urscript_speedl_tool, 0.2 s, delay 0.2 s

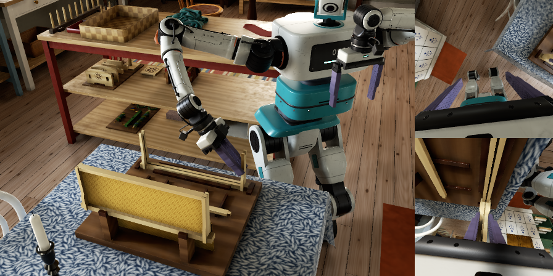R 84 807 1033, 61 76 -23, 36 0 93, 24. L 437 625 1144, 0 100 0, -95 0 -31, 128. Base. Camera 909, -2 55 83, 100 3 0

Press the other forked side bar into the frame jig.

speedl(in_tool([0.000, 0.000, 0.000, 0.00, 0.00, 0.00]), a=5) # right
rq_move(164) # right
speedl(in_tool([0.000, 0.000, 0.000, 0.00, 0.00, 0.00]), a=5) # left
rq_move(0) # left
set_base([0.000, 0.000, 0.00])
